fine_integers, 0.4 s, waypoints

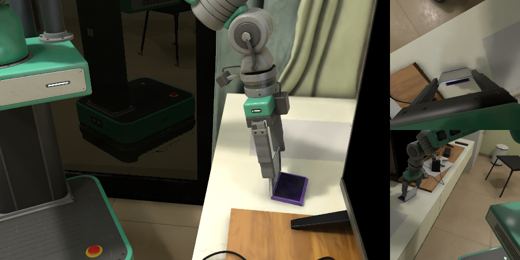R 512 466 70, 17 16 -97, -68 74 0, 96. Camera 1062 22 500, -80 39 -47, 44 90 -1
51152,46623,6996,-10608,27216,1246,9602

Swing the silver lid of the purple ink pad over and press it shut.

51913,47311,6901,-11346,29103,90,9114
